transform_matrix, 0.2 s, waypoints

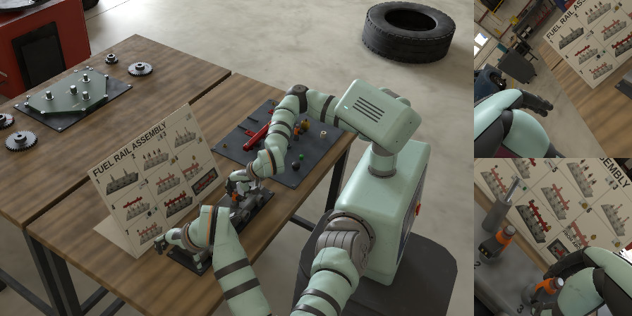R 425 32 95, 0 1 -100, 100 -7 0, 28, tips 14 18 104, 21 58 105, 5 58 105. L 358 425 273, 0 0 -100, -100 0 0, 81, tips 13 10 103, 18 -89 104, 3 -89 105. Base. Camera -67 970 1170, 35 -67 -66, -87 -49 3
right matrix: 0.074 0.997 -0.004 0.425 0.997 -0.074 0.008 0.032 0.008 -0.005 -1.000 0.095; gripper: 0.028; thumb: 0.014 0.018 0.104; index: 0.021 0.058 0.105; middle: 0.005 0.058 0.105
left matrix: -0.001 -1.000 -0.001 0.358 -1.000 0.001 -0.002 0.425 0.002 0.001 -1.000 0.273; gripper: 0.081; thumb: 0.013 0.010 0.103; index: 0.018 -0.089 0.104; middle: 0.003 -0.089 0.105
base: 0.000 0.000 0.000

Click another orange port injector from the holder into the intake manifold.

right matrix: 0.074 0.997 -0.011 0.425 0.997 -0.074 0.007 0.032 0.006 -0.011 -1.000 0.089; gripper: 0.013; thumb: 0.016 0.039 0.098; index: 0.019 0.049 0.103; middle: 0.005 0.050 0.102
left matrix: -0.001 -1.000 -0.002 0.359 -1.000 0.001 -0.002 0.425 0.002 0.002 -1.000 0.273
